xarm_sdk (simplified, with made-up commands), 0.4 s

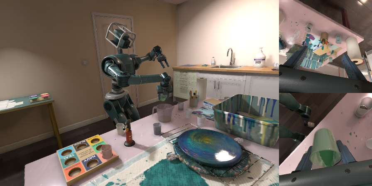R 470 -152 177, -20 43 -88, 91 42 0, 55. L 408 246 389, 49 -13 -86, 26 97 0, 87. Base. Camera 742 -1253 539, -39 88 -26, 92 38 -7
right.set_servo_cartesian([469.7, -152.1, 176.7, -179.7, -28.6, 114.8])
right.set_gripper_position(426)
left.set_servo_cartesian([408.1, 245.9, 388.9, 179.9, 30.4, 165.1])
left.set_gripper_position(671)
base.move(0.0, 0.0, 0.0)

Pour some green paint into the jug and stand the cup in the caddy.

right.set_servo_cartesian([471.5, -156.0, 181.9, -179.8, -1.5, 114.8])
right.set_gripper_position(373)
left.set_servo_cartesian([408.0, 245.8, 389.0, 179.9, 30.4, 165.1])
base.move(0.1, 0.1, 0.0)
